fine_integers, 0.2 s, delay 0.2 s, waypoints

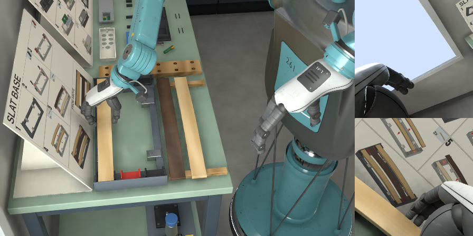R 641 -187 54, -1 0 -100, 93 -38 -1, 37, tips 15 20 125, 23 72 126, 5 73 126. L 469 289 397, 0 0 -100, -100 0 0, 96, tips 15 12 123, 21 -106 124, 4 -106 125. Base. Camera 876 658 961, -33 -61 -72, -89 46 2
64090,-18725,5421,-26030,-17533,101,3738,1485,2004,12478,2338,7189,12588,487,7295,12597,46864,28936,39678,22203,-22213,24,9600,1517,1199,12309,2119,-10566,12424,411,-10620,12530,0,0,0

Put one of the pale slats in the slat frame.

59824,-17123,8203,-26076,-17586,224,4756,1490,1507,12421,2138,7745,12543,386,7758,12551,46846,28931,39691,22212,-22209,2,9600,1517,1199,12309,2119,-10566,12424,411,-10620,12530,18,38,4
